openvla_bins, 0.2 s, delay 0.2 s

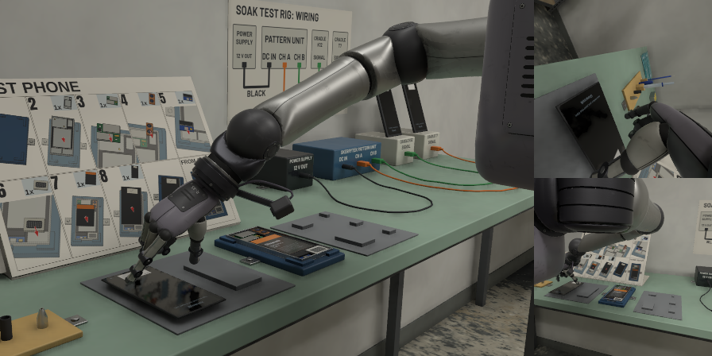R -130 113 745, -32 83 46, -68 13 -72, 60, tips 12 -10 103, 13 89 104, 5 36 62, -8 34 55. Base. Camera 310, 2 -98 -21

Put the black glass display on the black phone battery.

129 128 129 128 128 128 193 128 128 128 128 128 128 128 128 128 128 128 128 128 128 128
